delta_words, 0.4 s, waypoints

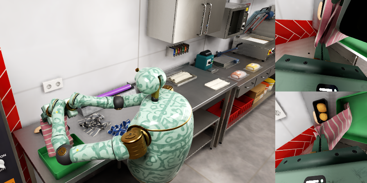R -438 818 1177, -57 73 38, 49 67 -55, 4. L -526 813 1103, -57 72 38, 49 68 -55, 2. Base. Camera 1105, 1 48 88, 100 -3 0

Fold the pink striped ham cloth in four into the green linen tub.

R right 17 down 18 near 17 tipnear 3 tipright 2 open 2 L right 15 down 19 near 18 tipnear 3 tipright 3 close 2 B500500500
